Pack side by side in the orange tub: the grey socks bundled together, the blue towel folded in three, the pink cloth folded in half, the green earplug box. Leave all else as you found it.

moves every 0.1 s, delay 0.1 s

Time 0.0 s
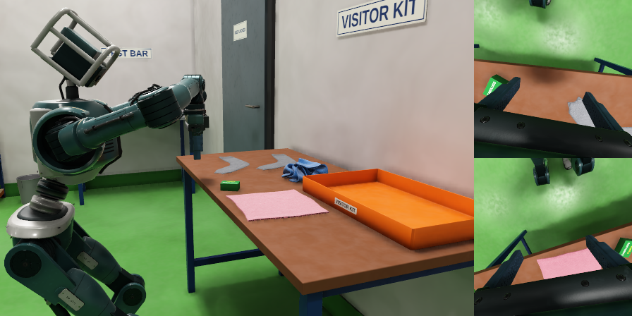C511 R473557554499600500481500598110e459513482 L466570661501600500480500598110e399525694

hold
R500498500 L500498500
R500492500e500492500 L500492500e500492500
R500483500e500483500 L500484500e500483500
R500476500e500477500 L500476500e500477500
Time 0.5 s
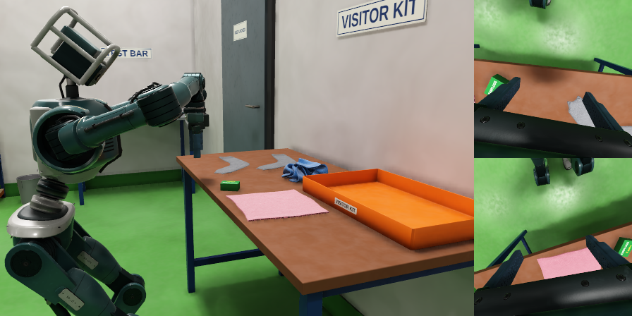C511 R473554554499600500481500598110e459512482 L466567661501600500480500598110e399524694

R500473500e500476501 L500473500e500476500
R500474500e500476501 L500474500e500477500
R500477500e500477500 L500477500e500477500
R500478500e500477500 L500477500e500477500
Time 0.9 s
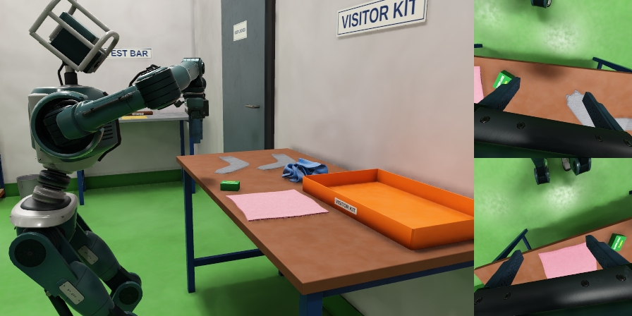C511 R473543554500600500481500598110e459502482 L466556661501600500480500598110e399514694

R500478500e500478500 L500478500e500477500
R500479500e500478500 L500479500e500478500
R500482500e500480499 L500482500e500480500
R500489500e500485499 L500489500e500485501
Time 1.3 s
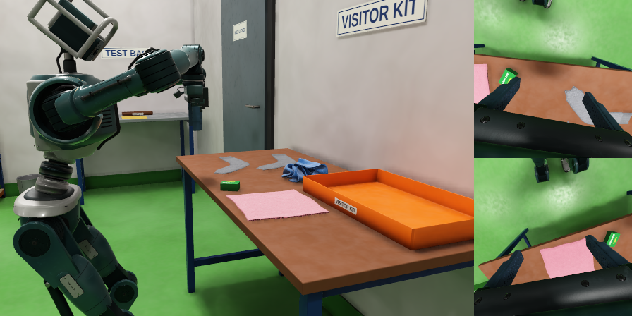C511 R473534554500600500481500598110e459493482 L466547661501600500480500598110e399505694

hold
L500500500
hold
hold
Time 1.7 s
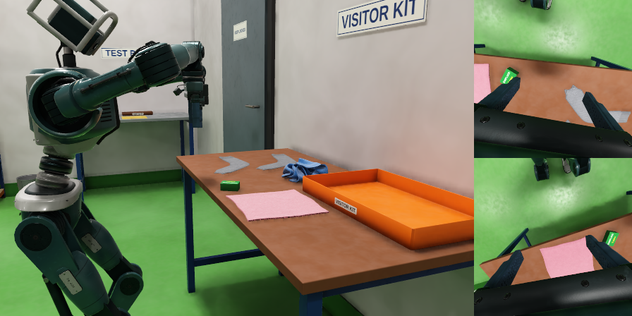C511 R473533554499600500481500598110e459489482 L466546661501600500480500598110e399501694

hold
hold
B502503501
B505506501
B509510502
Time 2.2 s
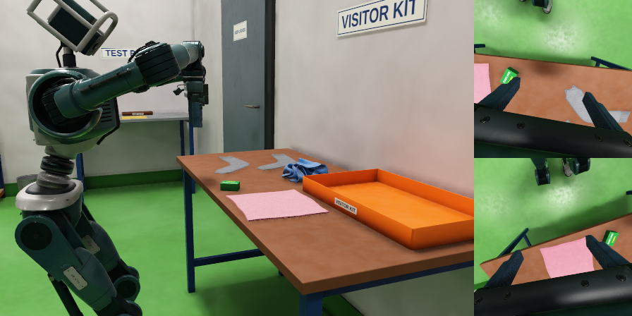C511 R473532554500600500481500598110e460489482 L466545661501600500480500598110e399501695

B512514502
B514517503
B516520504
B519523504
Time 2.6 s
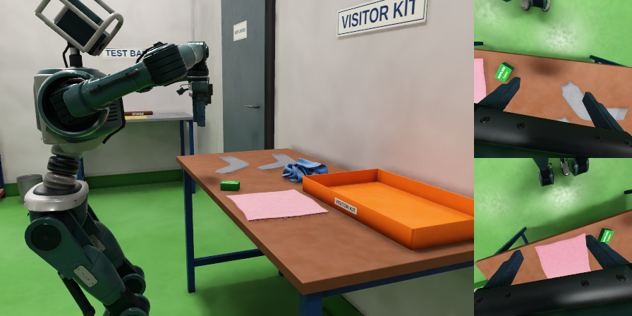C511 R476532561500600500480500598110e464489489 L469545668501600500479500598110e402501701

B521526504
B524528505
B526531506
B527533506
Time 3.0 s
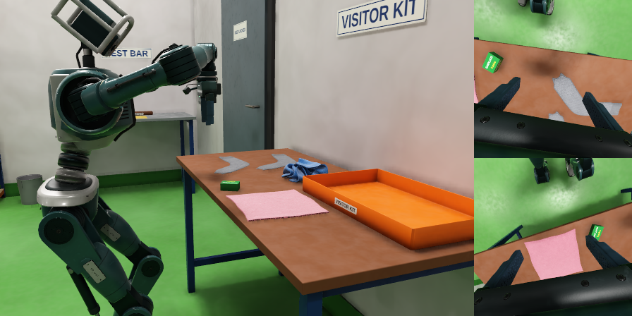C511 R483532575500600500479500598110e471489502 L474545681501600500478500597110e407501714

B528535506
B530536507
B532538507
B533539507
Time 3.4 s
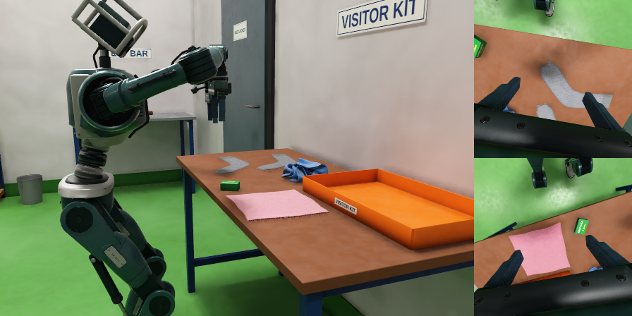C511 R493532596500600500477500597110e484489526 L482545703501600500476500597110e414501736

B533540507
B533540508
B533541508
B533540508
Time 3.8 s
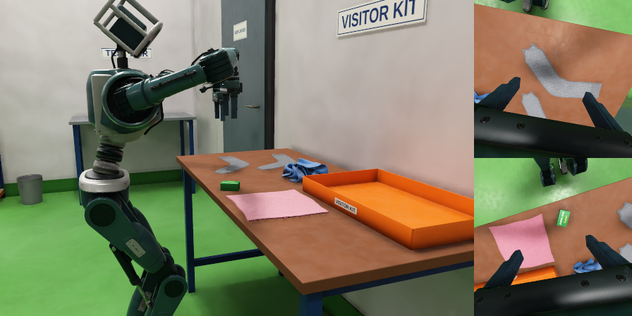C511 R501532616500600500475500597110e492489543 L488545722501600500474500596110e419501751

B532540507
B532539507
B531538507
B530536507
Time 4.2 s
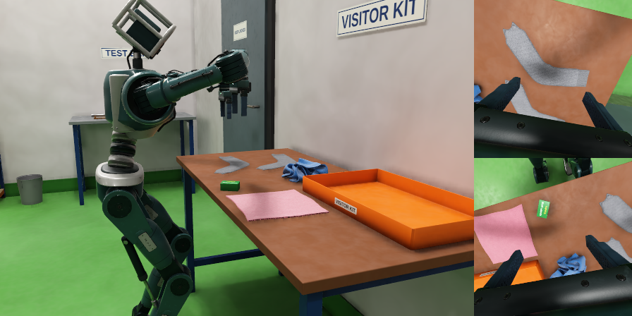C511 R510532638500600500473500596110e503489565 L495545744501600500472500596110e425501772

B529534506
B527532506
B525530505
B523528505
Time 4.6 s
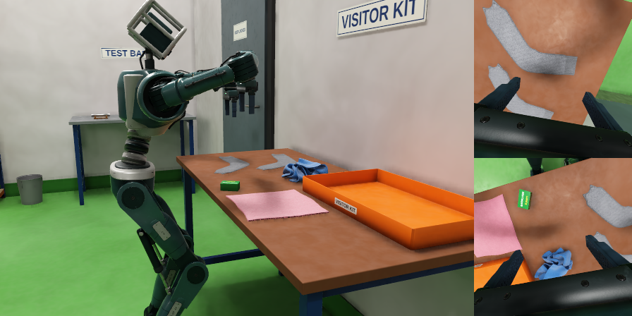C511 R518532657499600500471500596110e512489584 L501545763501600500470500595110e431501790

B521525505
B518522504
B515519503
B513516503
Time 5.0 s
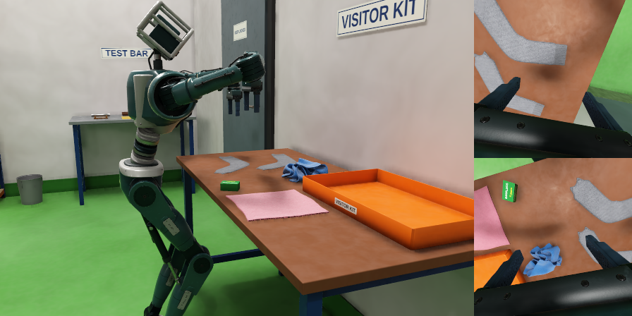C511 R523532672499600500470500595110e519489599 L505545778501600500468500595110e434501803

B511513503
B508509502
B504505501
hold
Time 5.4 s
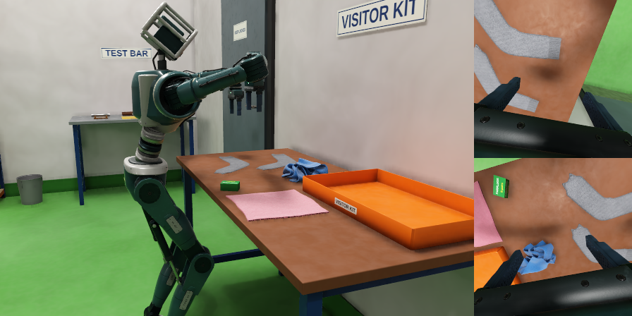C511 R526532680499600500469500595110e522489606 L507545785501600500468500595110e436501810

hold
hold
hold
hold
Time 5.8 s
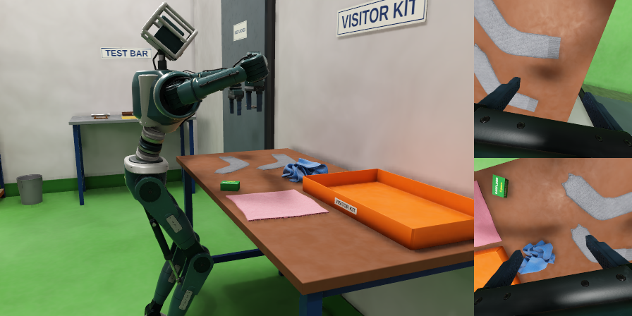C511 R526532680500600500469500595110e522489607 L506545785501600500468500595110e436501810

hold
L502501501501500499500
L506503502502500498500
L510505504503501496500
L514507505504501495500
